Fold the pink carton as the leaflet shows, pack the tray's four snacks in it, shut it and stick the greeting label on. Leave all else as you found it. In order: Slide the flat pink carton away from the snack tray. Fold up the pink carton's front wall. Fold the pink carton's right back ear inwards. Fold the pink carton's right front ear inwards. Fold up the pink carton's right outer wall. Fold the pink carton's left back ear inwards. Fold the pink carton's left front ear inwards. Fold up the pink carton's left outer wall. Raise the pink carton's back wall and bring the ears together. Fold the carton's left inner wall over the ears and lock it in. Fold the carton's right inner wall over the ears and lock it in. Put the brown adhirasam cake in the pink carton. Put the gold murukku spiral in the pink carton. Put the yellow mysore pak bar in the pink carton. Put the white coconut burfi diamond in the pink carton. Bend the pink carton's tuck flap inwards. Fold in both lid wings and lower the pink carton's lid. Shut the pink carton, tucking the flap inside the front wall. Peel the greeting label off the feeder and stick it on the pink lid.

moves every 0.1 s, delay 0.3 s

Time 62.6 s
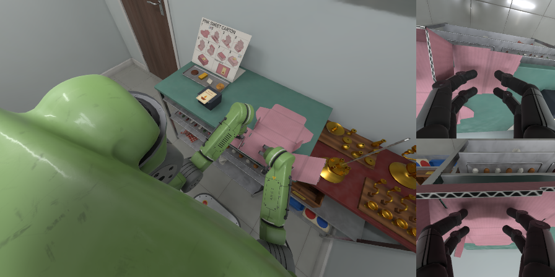C561 R581671322528589536421500561083t518453646i518552647m482547647r482453647e548636227 L531663353506593537412488546030t518523647i518477646m482477646r482523647e475633280

R496501518487500511500 L472511479515493495500
R497502518487500511500 L474514476515495493500
R497502519487500510500 L477520479515497491500
R497502519487500510500 L481528483514498489500
R498504514490500508500 L488535490513500488500
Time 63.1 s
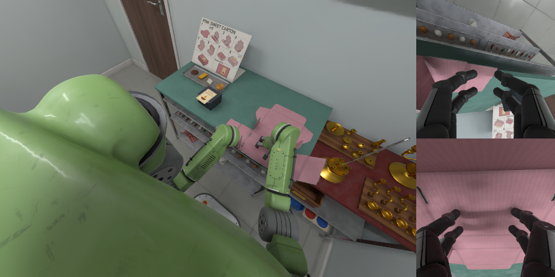C561 R579672330513598516421500561090t518447646i518553647m482553647r482447647e554627249 L517667346506581558406485531030t518523647i518477646m482477646r482523647e453637261

R499509505 L496539496511502487500
R500512499 L500531498508503489500
R500513497 L501515498
R500515497 L506513507
Rm500501500 L515525521
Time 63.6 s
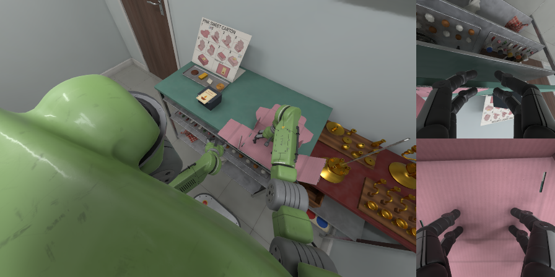C561 R578675337500600500421500561090t518447646i518553646m482552647r482447647e559619262 L511683341521562575404499528030t518523647i518477646m482477647r482523647e436634249

L517527525
Rm500502500r500501501 L512515519
L505494510500502502500
Ri500501501 L500474505501504505500
Rm500503500 L498462504502507508500
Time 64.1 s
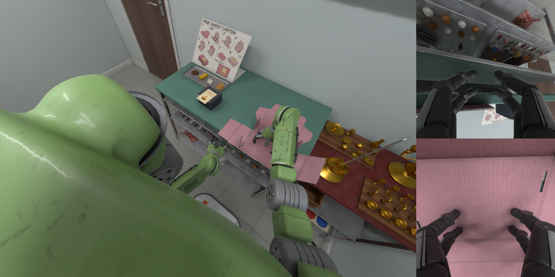C560 R578675338500600501421499562090t518447646i518553646m482552646r482446646e559619263 L516692349523561576404500529030t518523647i518477646m482477647r482523647e445639253

Rt500501501r500502502 L498457505503509509500
Ri500501502 L502456504503511510500
Rm500503501 L506456501503511511500
L512457497504512511500
Rm500499500r500503501 L517459493504513511500
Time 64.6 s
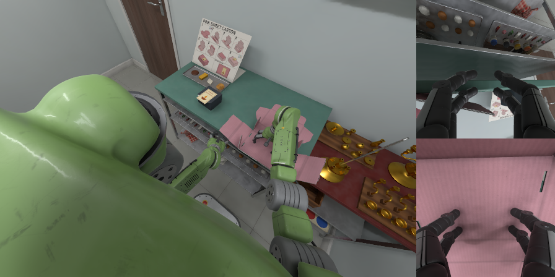C560 R578675338500600501421500562090t518447647i518553646m482552646r482446646e559619264 L515676351524561575409488539030t518523647i518477646m482478646r482523647e446636251

L521463490504513511500
L525467488504513511500
Ri500502501 L527474486504514511500
L529479484504514510500
L530485483504513510500m500499500
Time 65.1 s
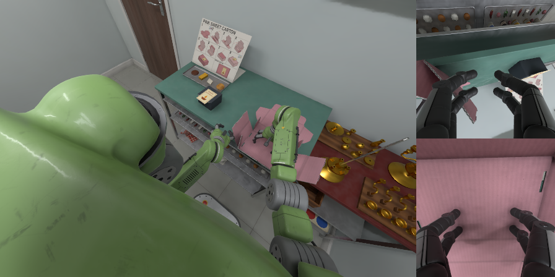C560 R578675338500600501421499562090t518447647i518553647m482553647r482446646e559619264 L522656348529561573424468557030t518523647i518477646m482478646r482523647e446635257

Re499506497 L530490483504513509500e508497517
Rt500501499 L523495487503510507500
Rr500503501 Lm500498501
hold
Rr500504502
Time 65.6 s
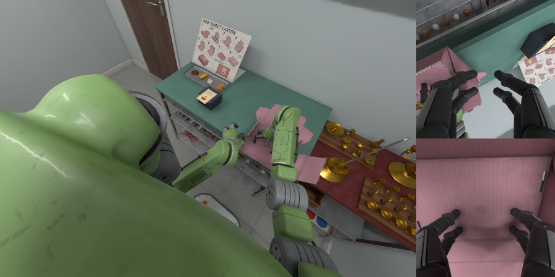C560 R578675338500600501421499562090t518447647i518553647m482553647r482446646e559620264 L537647338535561571447451569030t518523647i518477646m482478646r482523647e449635265

Rt500499501i500502501 L502501501
L502501501
L498502504499499499500
L483505514497494495500
R500513497r500504501 L467507517495490491500
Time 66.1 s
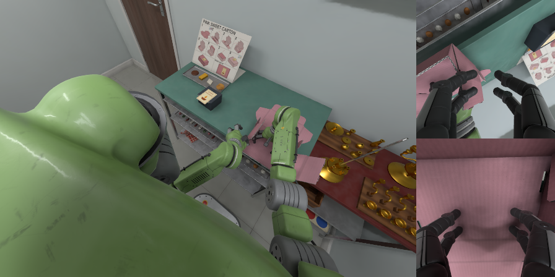C560 R578675338500600501421500562090t518447647i518553647m482553647r482446647e559620264 L538647338536561570448450570030t518523647i518477646m482477647r482523647e450635265

R500504497 L461504498495487488500m500499500
R503496493 L469498479494487489500t500497500i500502501m500503500r500497500e466493486
R512493478 L501491484492491495500t500497499i500503499m500505498r500496499
R520494467i500499500r500501500 L532488500490494500500t500494498i500508498m500511497r500490497
R516502474i500498499r500498499 L550487512489495503500t500499500i500502500m500501500r500499500
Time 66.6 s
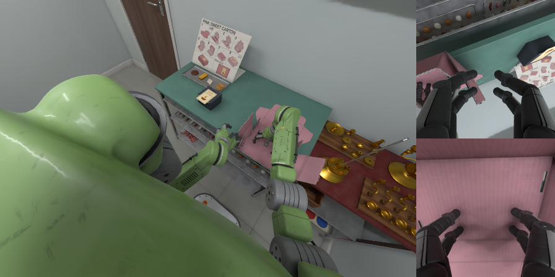C561 R579674335500600500421500561092t518447647i518555647m482553647r482450648e559619262 L523648336533563570429467563028t518521647i518478647m482477647r482522647e438631255

R508510488r500497499 L551489518488496503500t500498500i500503500m500503500r500497500
R502513498 L546493527488497502500t500502501i500498501m500496501r500503501
R499513500 L541497534488497502500r500502501
Rr500498500 L537500538488497502500
Rt500501500 L536501540488498501500
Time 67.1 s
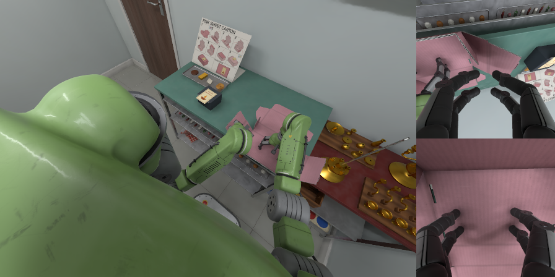C561 R584675328500600501421500562090t518447647i518553646m482553647r482448646e559623255 L544643344526575560426476563020t518518646i518482646m482483646r482518646e469635274

Rt500502500r500499501 L536503542488498501500
Ri500502501 L536504542488498500500
Rm500502500 L535505542488498500500
Rt500503499i500503501 L533508541488498499500
L528519534488498499500
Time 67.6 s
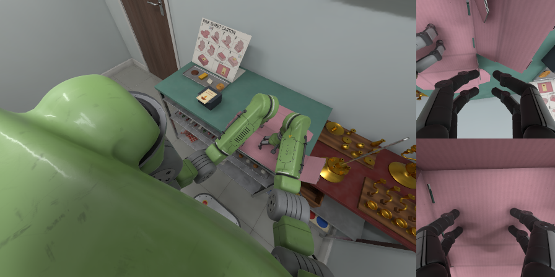C560 R584675329500600501421500562090t518446647i518552646m482552646r482447646e560623256 L565645366521588542423489563023t518520646i518481646m482480646r482520647e496626295

Rm500503500 L521531525490498499500
Rt500499500i500504501 L511542514494499499500
Rt500499501m500503501 L503543505
L500530499
R500513497i500505502r500500502
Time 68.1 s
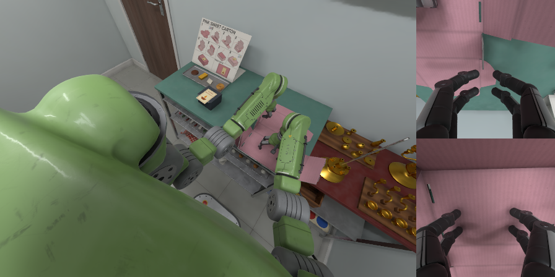C561 R584675328500600501421500562087t518448646i518551646m482553646r482446646e560623256 L575656379520594527421499561023t518520646i518481646m482480646r482520647e509617311

hold
Ri500506501 L500502500t500498501i500502501m500502501r500496500
Rm500499500 Lt500496501i500504501m500504501r500495500
Ri500507500r500500501 Lt500495500i500504500m500504500r500495500
Rm500498499 Lt500494500i500506500m500506500r500495500
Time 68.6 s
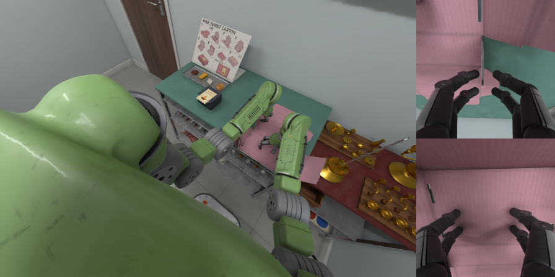C560 R584675329500600501421499562088t518447647i518551647m482555647r482447647e560623256 L575663379521594527421500562023t518520646i518481646m482480646r482519647e508620310

Lt500494500i500506500m500506500r500495500
Ri500508500 Lt500495500m500505500r500495500
Lt500494500i500506500m500506500r500494500
Lt500494500i500506500m500506500r500494500
Ri500508500 Lt500494500i500506500m500506500r500494500
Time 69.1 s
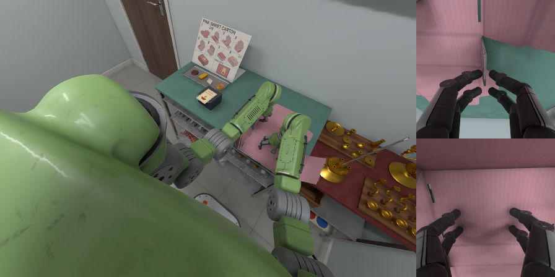C560 R584675329500600501421500562088t518447647i518552647m482553646r482447647e560623256 L575663379521594527421500562007t518511647i518488647m482487647r482512647e508620310

Ri500509500 Lt500499499i500502499m500504499r500498499
Lt500496497i500507496m500505497r500495497
Lt500493496i500512494m500510495r500491495
Lt500491496i500513494m500511495r500489495
Ri500510499r500499500 Lm500510495
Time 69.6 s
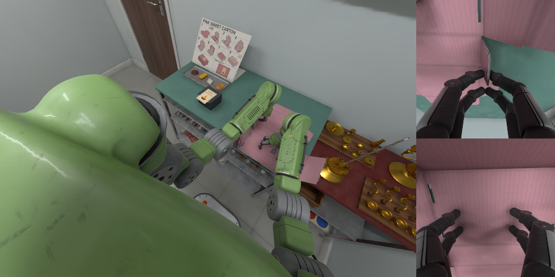C560 R584675329500600501421500562088t518447647i518552647m482553646r482447647e560623256 L575663379521594527421500562001t518508647i518491647m482493647r482507647e508620310

hold
hold
Rr500499501
Ri500510500
Rt500499500
Rr500498501
hold
hold
Ri500511500
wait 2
Rr500498502 L498497497501500499500
L496493492
Rt500500499 L492489486502500498500
Ri500511499 L488488482503500498500
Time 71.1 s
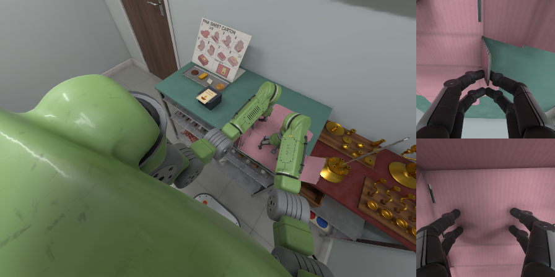C560 R584675328500600501421499562089t518447647i518552646m482553646r482447646e560623256 L575663379521594527421500562000t518507646i518492647m482494646r482506646e507621310

Rt500501500 L484489478504500497500
Rr500497501 L481492475504500497500
Rt500500501 L480497473504500497500
Ri500508500 L481502473504500497500
L481508474504500497500
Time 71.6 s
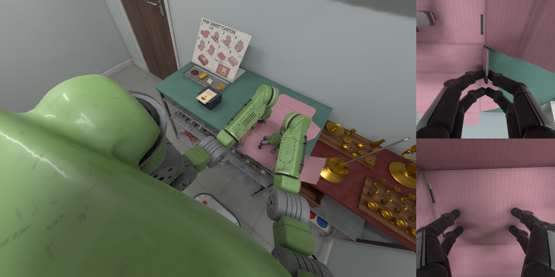C561 R584675328501600501422500562092t518447646i518555646m482553646r482447647e560623256 L568657369527590534421500562000t518507647i518492647m482494646r482506646e498627300

Ri500507500 L482512476504500498500
L485516478503500498500
Ri500506500r500497500 L487519482502500498500
L492517489i500510495m500508497
Ri500505500r500496500
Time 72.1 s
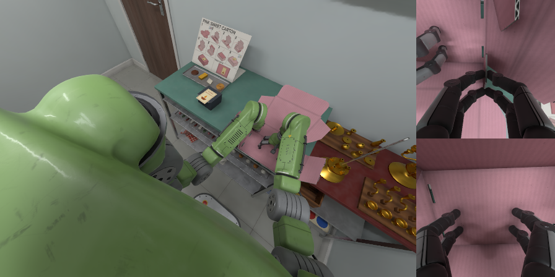C560 R584675329501600501422500562092t518447647i518555646m482553646r482448647e560623256 L560659357532585541421500562000t518507647i518493646m482495645r482504645e485635286

hold
Ri500504500 L500510501
R499511498
R499502498t500500499i500503500
R500490497t500503499i500499500m500496500r500501500
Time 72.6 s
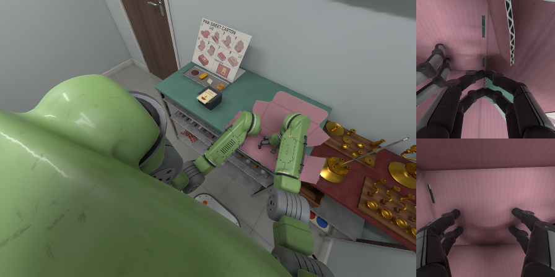C560 R584675329501600501422500562093t518447647i518555646m482553646r482447647e560623256 L558661354534583543421500562000t518507647i518493646m482495644r482504645e481637283

R502472495t500508500i500490500m500491500r500509500
R504456492t500511500i500488500m500487500
R507453486t500509500i500487500m500487500r500512500
R513456483t500506500i500488500m500488500r500512500e505474492 Le502501501
R521467477t500503500i500488500m500488500r500512500
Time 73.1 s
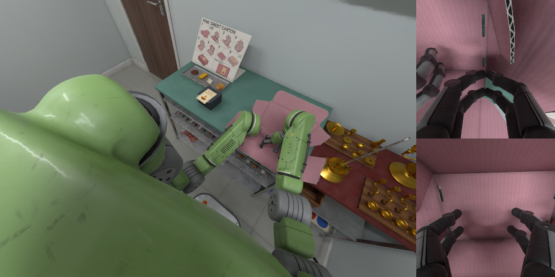C561 R585665326500600501421500562080t518454647i518550646m482546646r482453647e560620255 L558661354534584543422500562000t518507647i518493646m482495644r482503644e480637283

R529477472t500504500i500488500m500488500r500512500
R535488468t500507500i500488500m500495500r500512500
R535496469t500512500i500490500m500495500r500505500
R523515479t500512500i500495500m500497500r500505500
R508533492t500505500i500496500
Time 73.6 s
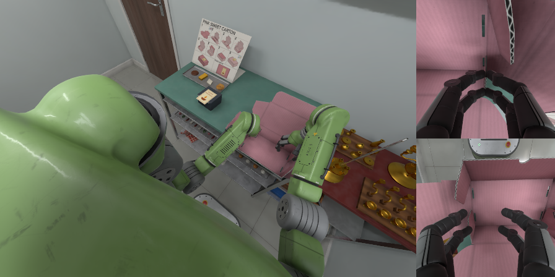C561 R596650314500600501421500562055t518462646i518533646m482529646r482469647e564612248 L558662354534584543422500562000t518507647i518493646m482495644r482504644e480638283

R500543500t500501500i500499500m500499500r500501500 Li500512495
R499541501t500504499i500492499m500493499r500508498
R499526501t500502500i500498500m500498500r500503500
R498510501t500505500i500496500m500496500r500505500
R498500502t500504501i500496501m500496501r500503501
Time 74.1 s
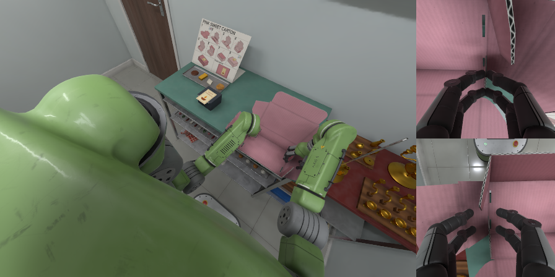C561 R602665308500600500421500562038t518472646i518526646m482526646r482474647e565621244 L558662354534584543421500562000t519507647i518493647m482495644r482504644e480638283

R498500502t500504500r500504500
R498500502t500505500i500495500m500496500r500505500
R498500502t500505500i500494500m500495500r500505500
R498500502t500505500i500494500m500494500r500505500
R498500502t500505500i500495500r500505500
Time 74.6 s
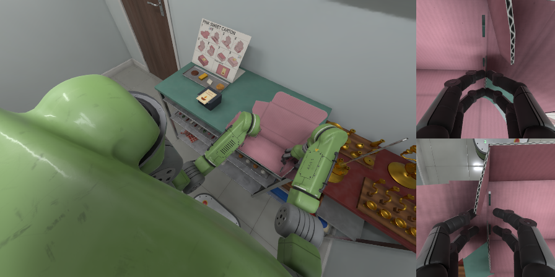C561 R601668309500600500421500562025t518478647i518520647m482520647r482480647e564623244 L558662354534584543421500562000t519507647i518493647m482495644r482504644e480638283

R498500501t500505500i500494500m500495500r500505500
R498500501t500505500i500494500m500494500r500505500
R498500502t500505500i500494500m500494500r500505500
R498500502t500505500i500494500m500494500r500505500
Rt500505500i500494500m500494500r500505500
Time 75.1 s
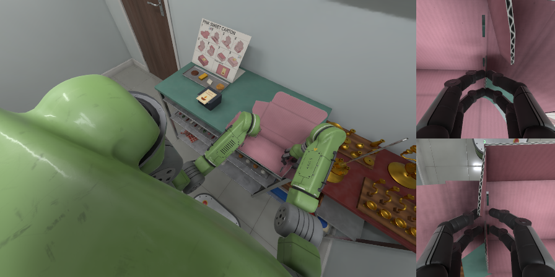C561 R600668310500600500421500562010t518486647i518512647m482513647r482488647e564623245 L558662354534584543421500562000t519507647i518493647m482495644r482504644e480638283

Rt500505500m500495500r500506500
Rt500502499i500496498m500496498r500504498
Rt500507496i500489494m500490494r500510494
Rt500511494i500483490m500483490r500517491
Rt500513493i500482490m500481490r500518490
Rt500512494i500483491m500482491r500518491
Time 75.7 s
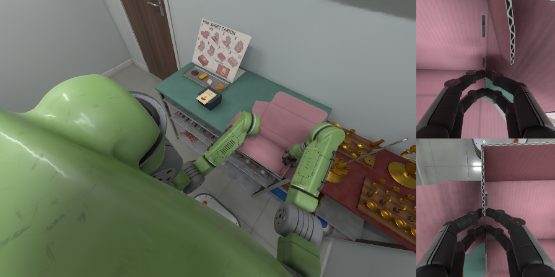C560 R600667310500600500421500562000t518491647i518507647m482507647r482492647e564623245 L558662354534584543421500562000t519507647i518493647m482495644r482504644e480638283

hold
R500501501
R501507503
R501513505
R501518505
R500523504
R500526503
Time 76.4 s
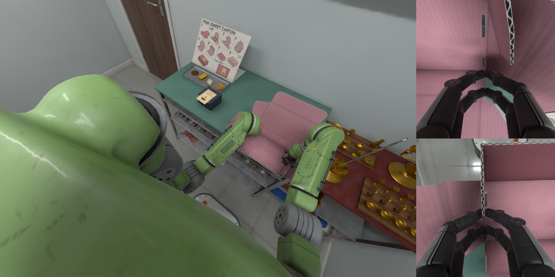C560 R600668311500600501421500562000t518492646i518505646m482506646r482493646e564623246 L558662354534584543421500562000t519507647i518493647m482495644r482504644e480638283

R500525501
R501518499
hold
hold
L501501501500500500500
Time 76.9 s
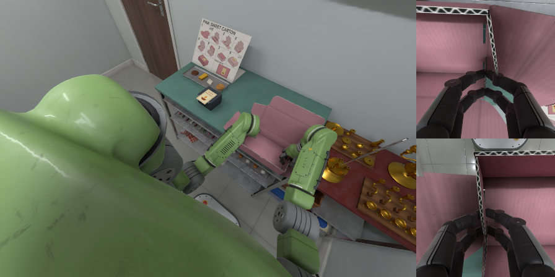C560 R601675314501600501421500562000t518492646i518505646m482506645r482493645e565625247 L558663354534584543421500562000t519507647i518493647m482495644r482504645e481638283

hold
hold
R499512497
L501500500500500500500
hold
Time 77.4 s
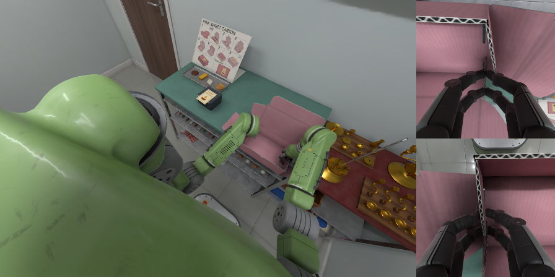C561 R601675314501600502421500562000t518492646i518505646m482506645r482493645e565625246 L558663354534583543422500562000t519507647i518493647m482494645r482504645e480638282

Lm500508497
Lm500507497r500493496
Lt500492496i500512494m500506497r500494496
Lt500496498i500506497m500501498r500499498
Lt500501500i500499500m500497500r500502500
Lm500495501r500504501
Lt500502500i500498500m500494501r500506501
Lt500502500i500498500m500494501r500506501
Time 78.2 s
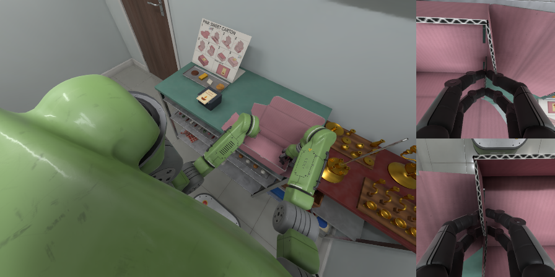C561 R601675314501600502421500562000t518492646i518505646m482506645r482493645e564626246 L558663354535583543422500562000t519508647i518493647m482494644r482505644e480639282

Lt500503500i500497500r500505500
Lt500507500i500493500m500493501r500508501
Lm500495501
Lt500504499
hold
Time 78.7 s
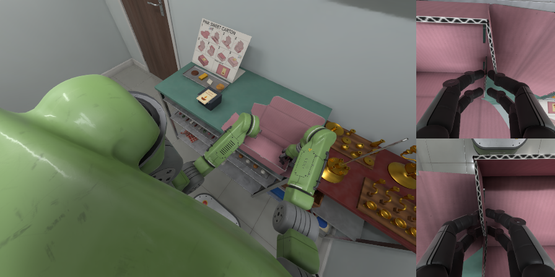C561 R601675314501600502421500562000t518492646i518505646m482506645r482493645e564626246 L558663354534583543422500562006t519511647i518489647m482487645r482511645e480638282

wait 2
Lr500500501
Lm500500501
Lm500501500r500499500
L501500500498499502500
Lm500501500
hold
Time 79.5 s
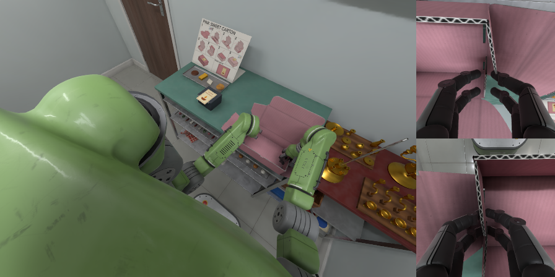C561 R601675314501600502421500562000t518492646i518505646m482506645r482493645e564626246 L558663354534583543422500562016t519516646i518484647m482483647r482517647e480638282

hold
L500498500499500501500t500501500i500499499m500499500r500501500
Rt501517491i500475485m500475486r500525487 L498482498495500507500t500507500i500493499m500493500r500506500
Rt501521488i500469480m500470481r500530482 L494465498491499512500t500512500i500488499m500488500r500512500
Rm500469481r500531482 L486458503489499515500t500511500i500488500m500488500
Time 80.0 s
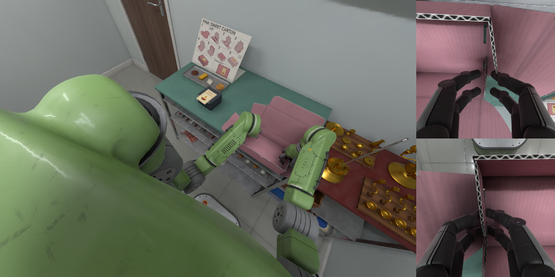C561 R601675314501600502421500562000t518492646i518505646m482506645r482493645e564626246 L558663353532585541421500561017t519516646i518484647m482484646r482516646e482638283

Rt500521488i500469480 L475464511488498516500m500492500r500508500
L466474520487498516500
R499511497 L460485527487498516500
R499509497 L458493530487499516500
R499507497 L457496531488499515500
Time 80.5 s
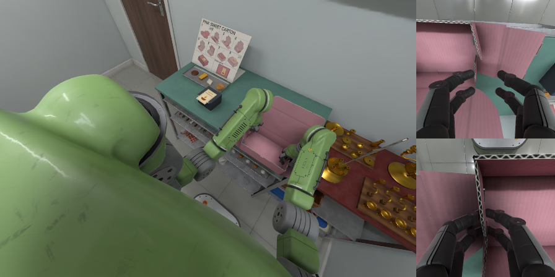C561 R601675314501600502421500562000t518492645i518505646m482506645r482493645e564626246 L547647357510596525421492561041t519529646i518471646m482471647r482528646e492623295

R499506497 L456497531492499510500
R499504497 L454498530497499505500
R499502497e500502500 L454504529e484488509
R499501497e501500501 L458512527500500501500e485496508
R499501497 L471528520e490511505
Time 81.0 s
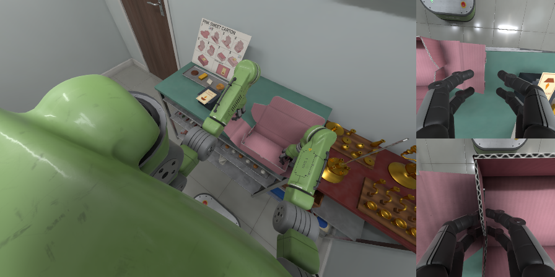C561 R600675313501600501421500562000t518492645i518505646m482506645r482493645e564625245 L523645372490599508422487561042t519529646i518471646m482471647r482529646e490609306

Re500501500 L484544511e494527501
L497553503
L504551499
L505533497
L502512497
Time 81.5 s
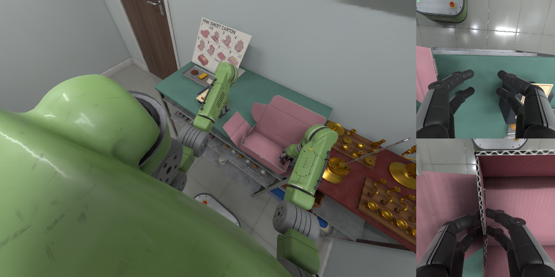C561 R600673312501600501421500562000t518492645i518505646m482506646r482493645e564625245 L510660381489599507422487561042t519529646i518471646m482471647r482529646e485615308

L501501498
hold
Rt500520489i500470481m500470481r500530481 L501500498
Rt500519490i500472482m500471482r500529483 L504504494
R499501498t500518490i500473483m500472483r500528483 L508507488
